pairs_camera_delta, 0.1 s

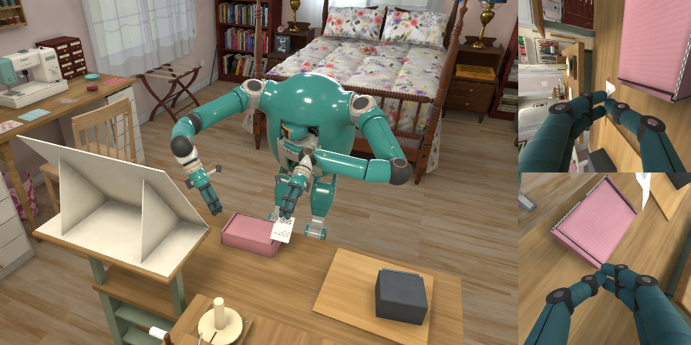R -142 122 1243, 44 88 19, 29 6 -96, 0, tips 0 -6 145, 12 3 146, -12 3 146. L 86 137 1224, -37 82 -44, 15 52 84, 0, tips 0 8 145, 12 -5 146, -12 -5 146. Base. Camera 884, 1 -85 -52

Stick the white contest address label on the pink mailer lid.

R: position x=+0 y=-1 z=+0 rotation rx=-0.1 ry=+0.0 rz=+0.0 thumb thumb_x=+0 thumb_y=+2 thumb_z=-1 index index_x=+0 index_y=-2 index_z=-1 middle middle_x=+0 middle_y=-2 middle_z=-1 | L: position x=-47 y=-8 z=+17 rotation rx=+1.1 ry=+0.4 rz=+0.3 grip=+1 thumb thumb_x=+0 thumb_y=-6 thumb_z=-3 index index_x=+0 index_y=+5 index_z=-2 middle middle_x=+0 middle_y=+4 middle_z=-2
